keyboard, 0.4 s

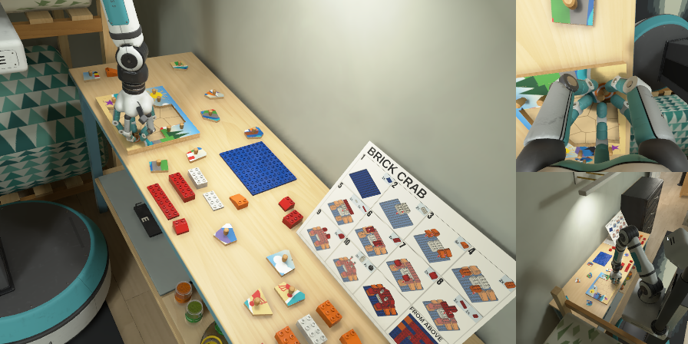R -240 752 935, 0 100 -1, -88 0 47, 30, tips 0 -24 146, 21 -7 146, 13 18 146, -14 18 146, -23 -8 146. Base. Camera 792, 11 67 74, 99 -16 0

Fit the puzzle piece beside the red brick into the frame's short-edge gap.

> d22 r43 s12 e4 z16 thumb 0 -3 0 index 5 -2 0 middle 2 3 -1 ring -3 3 -1 little -1 0 0
